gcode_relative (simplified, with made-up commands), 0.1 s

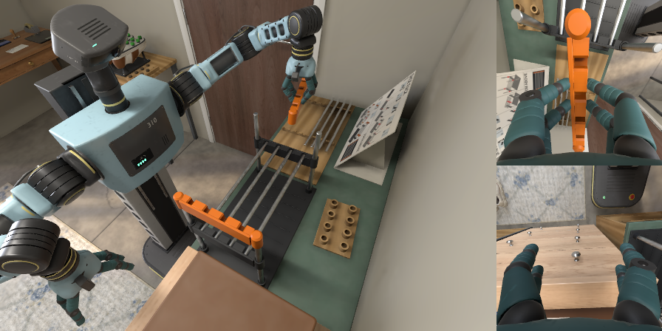R 302 -340 255, 0 0 -100, 0 100 0, 112, tips 19 -66 131, 19 66 131, -19 66 131, -19 -66 131. L 426 384 358, 0 0 -100, -97 -23 0, 17, tips 19 15 130, 19 -18 131, -19 -18 131, -19 16 130. Base. Camera 707 -274 835, -41 52 -75, 83 55 -7

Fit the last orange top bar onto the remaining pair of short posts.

T2 G91 G1 X1.6 Y-2.4 Z1.2 A-0.3 B0.4 C4.5 S1.7
